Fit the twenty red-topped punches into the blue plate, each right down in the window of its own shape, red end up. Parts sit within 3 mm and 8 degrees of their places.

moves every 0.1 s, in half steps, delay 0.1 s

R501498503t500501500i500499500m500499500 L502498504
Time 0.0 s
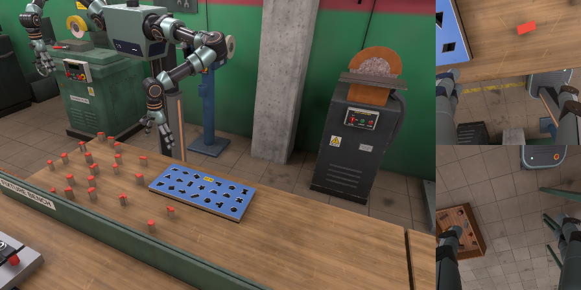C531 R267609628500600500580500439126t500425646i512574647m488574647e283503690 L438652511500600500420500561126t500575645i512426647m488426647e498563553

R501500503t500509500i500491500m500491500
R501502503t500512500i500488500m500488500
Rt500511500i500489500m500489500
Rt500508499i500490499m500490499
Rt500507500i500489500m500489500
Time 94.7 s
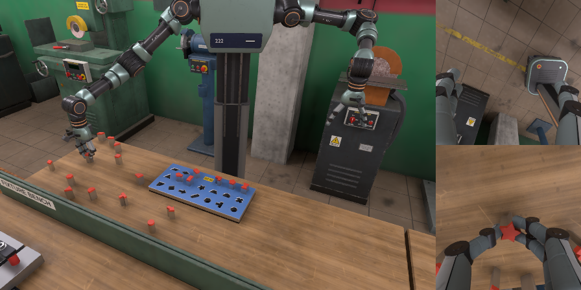C531 R359669506500600501416499555010t500486645i512513647m488513646e404586567 L637632514500600500400500501126t500575645i512426647m488426647e660545584

R537440486498496499500
R569422477498494499500
R596428468500492500500
R615444459500490500500
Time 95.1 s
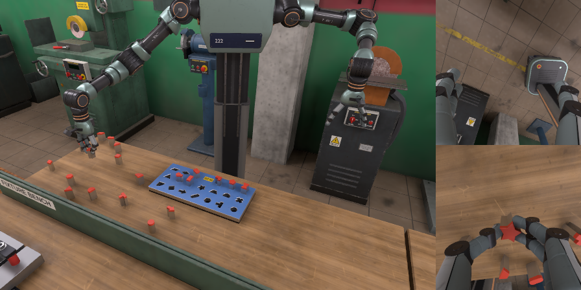C531 R366659503500600500415500553010t500486645i512513647m488513646e401585573 L636632514500600500400500501126t500575645i512426647m488426647e660545584

R623470454501488498500
R625486451501488498500
R624496453500488500500
R623498454500488500500
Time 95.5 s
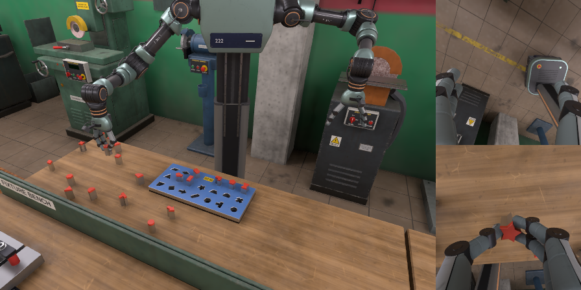C531 R394652493500600501411499545010t500486645i512513647m488513646e412594569 L637632514500600500400500501126t500575645i512426647m488426647e660545584

R621498458500490500500
R622496456501490498500
R625498455500488500500
R622498456500488500500
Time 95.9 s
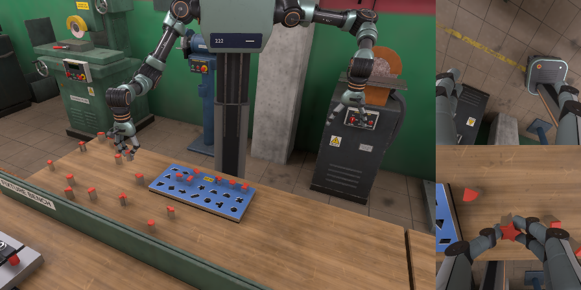C531 R416652484499600501408499539010t500486645i512513647m488513646e425601563 L637632514500600500400500501126t500575645i512426647m488426647e660545584

R623498454500488500500
R619498454500488500500
R623498454498488499500
R619498457498490499500
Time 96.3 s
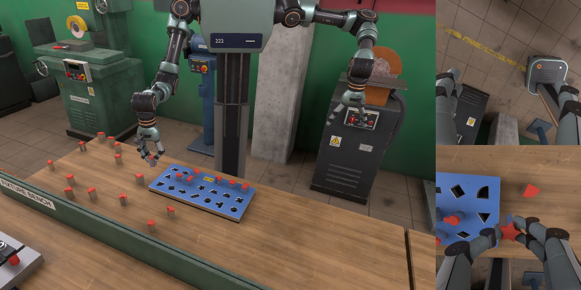C531 R444652473499600501405499530010t500486645i512513647m488513646e451604551 L637632514500600500400500501126t500575645i512426647m488426647e660545584

R619498457500488500500
R619498457500488500500
R616498457500490500500
R616500457498490499500
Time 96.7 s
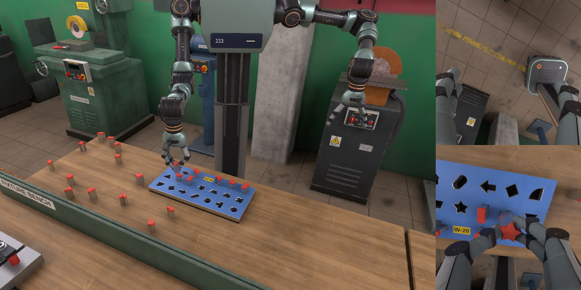C531 R466652465499600501403499523010t500486645i512513647m488513646e465600544 L637632514500600500400500501126t500575645i512426647m488426647e660545584

R592514466498490499500
R564532477
R530536490
R510528499498498499500
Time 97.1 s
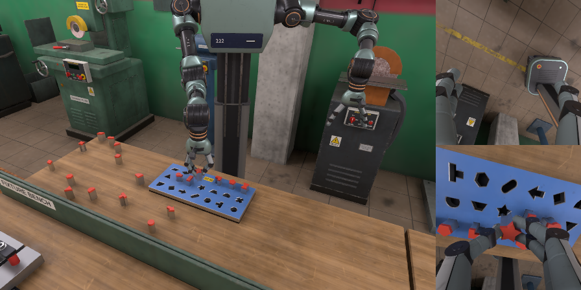C531 R487657457499600501401499517010t500486645i512513647m488513646e477592535 L637632513500600500400500501126t500575645i512426647m488426647e660545584

R498516503
R495506504500500500500
R496498502
hold
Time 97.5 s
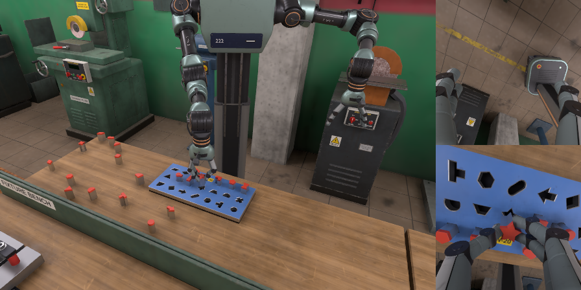C531 R487660457499600501401499516010t500486645i512513647m488513646e477591535 L637632514500600500400500501126t500575645i512426647m488426647e660545584

hold
hold
hold
R495496504
hold
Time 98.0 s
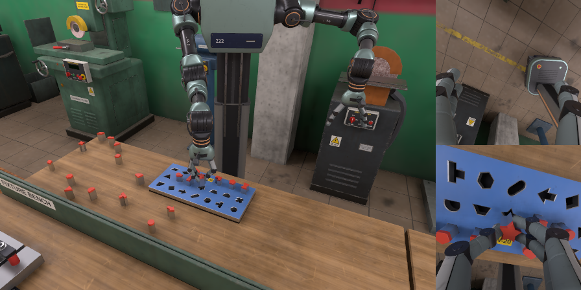C531 R487660457499600501401499516010t500486645i512513647m488513646e477591535 L637632514500600500400500501126t500575645i512426647m488426647e660545584

hold
hold
R499502502499500502500
R499506502498500503500
